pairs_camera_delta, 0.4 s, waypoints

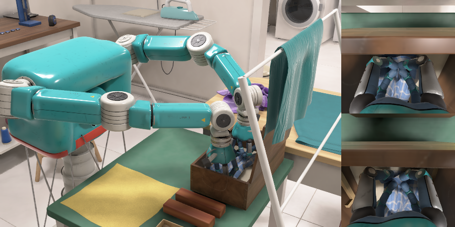R 153 200 1221, 5 91 41, -20 -39 90, 23, tips 0 -20 117, 13 0 115, 0 16 116, -13 0 115. L 242 141 1344, 1 90 44, 98 -10 17, 5, tips 0 10 112, 8 0 112, 0 -9 112, -9 0 112. Base. Camera 737, -1 -90 -44

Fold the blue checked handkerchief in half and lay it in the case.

R: position x=+0 y=+0 z=-1 rotation rx=-0.1 ry=+0.1 rz=-0.1 grip=+40 thumb thumb_x=+0 thumb_y=-17 thumb_z=+5 index index_x=+25 index_y=+0 index_z=+9 middle middle_x=+0 middle_y=+24 middle_z=+7 ring ring_x=-26 ring_y=+0 ring_z=+8 | L: position x=+0 y=+0 z=+0 rotation rx=+0.0 ry=-0.2 rz=+0.2 grip=+10 thumb thumb_x=+0 thumb_y=+8 thumb_z=+8 index index_x=+3 index_y=+0 index_z=+7 middle middle_x=+0 middle_y=-3 middle_z=+8 ring ring_x=-3 ring_y=+0 ring_z=+8 | base forward=+0 left=+0 turn_left=+0.0
